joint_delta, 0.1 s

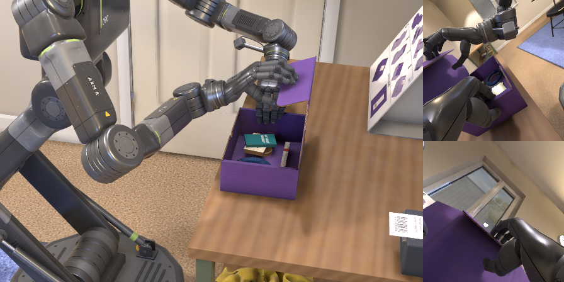R joints 41 28 -79 110 -69 -72 90, 513 -27 964, 96 4 -29, 28 13 95, 52, tips 15 16 124, 22 83 124, 5 83 125, -12 78 122, -28 79 109. L joints 42 40 -50 94 95 -61 -58, 445 92 821, 1 -26 -97, -4 97 -26, 4, tips 16 -36 124, 20 -54 126, 4 -55 125, -13 -56 121, -27 -59 109. Torso joints 289. Base. Camera 678 -1459 1662, -20 84 -50, 97 24 2

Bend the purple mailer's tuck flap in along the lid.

R501505510536530496463492t500500500i499490500m499494500r500496500l500500500 L497500500499499503500496t505469485i499521490m501509495r501507497l501501500 B500500500
